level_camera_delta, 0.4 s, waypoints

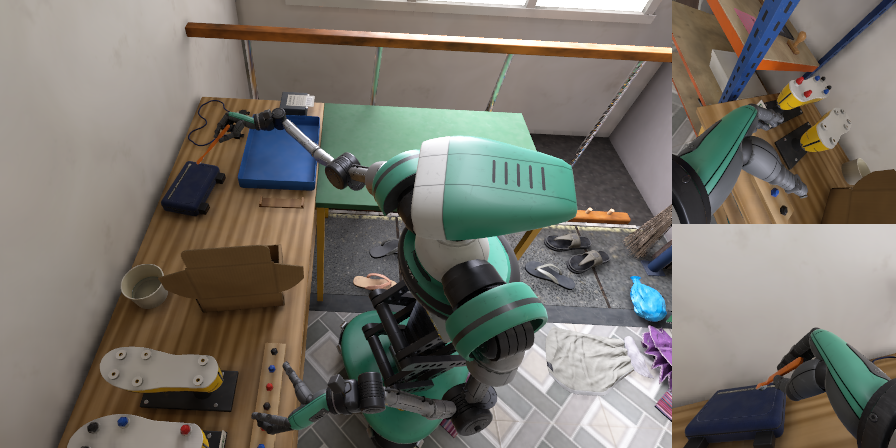R -379 933 1099, -68 46 -57, -73 -46 51, 1, tips 14 34 124, 16 55 126, 7 45 63, -10 43 56, -22 42 51. L -106 914 242, -76 33 56, 49 -27 83, 96, tips 15 12 123, 21 -106 124, 4 -106 125, -13 -107 122, -28 -104 102. Base. Camera 1094, 3 79 61, 100 -3 0

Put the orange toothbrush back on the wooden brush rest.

R512497491520491516499t502513496i502488495m500500500r500500500l501499501 L500500500 B500500500
